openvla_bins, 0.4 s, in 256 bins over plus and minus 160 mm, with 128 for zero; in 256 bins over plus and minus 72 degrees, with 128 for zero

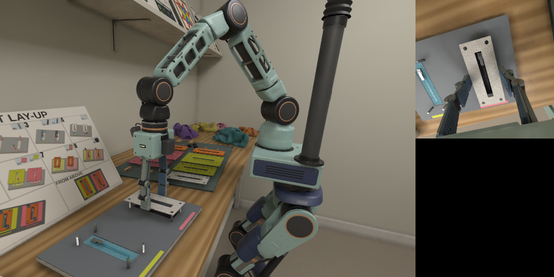R -146 156 569, -6 97 23, 37 -20 91, 63. Base. Camera 359, 6 -97 -24

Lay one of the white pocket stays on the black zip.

128 133 129 128 128 128 110 128 128 128
